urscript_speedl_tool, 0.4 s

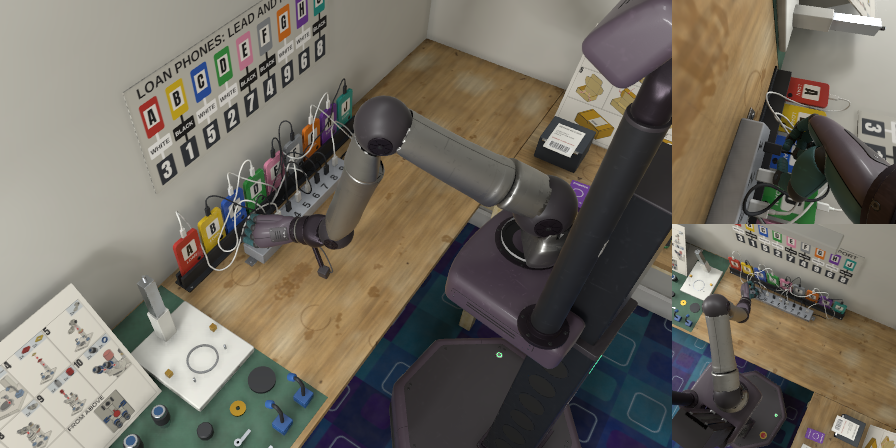R -186 1102 925, -44 50 75, -89 -10 -45, 3, tips 18 33 107, 19 59 108, 6 43 74, -10 41 65, -21 39 59. Base. Camera 1168, 0 76 65, 100 0 0

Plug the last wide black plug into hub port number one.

speedl(in_tool([-0.004, 0.001, -0.005, 0.00, 0.00, 0.00]), a=5)
rq_move(229)
set_thumb([0.000, 0.000, 0.000])
set_index([-0.001, 0.004, -0.001])
set_middle([0.000, 0.000, 0.000])
set_ring([0.000, 0.000, 0.000])
set_little([0.000, 0.000, 0.000])
set_base([0.000, 0.000, 0.000])
